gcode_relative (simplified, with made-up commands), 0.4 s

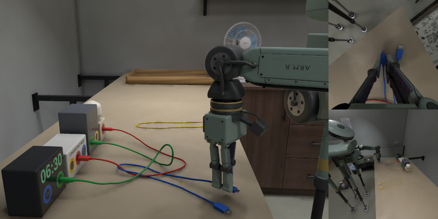R 479 227 40, -3 6 -100, 61 79 3, 12. Base. Camera 561 814 354, 8 -96 -26, -100 -8 0

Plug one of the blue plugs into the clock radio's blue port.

G91 G1 X39.0 Y7.7 Z26.1 A15.4 B-1.2 C-24.1 S0.0
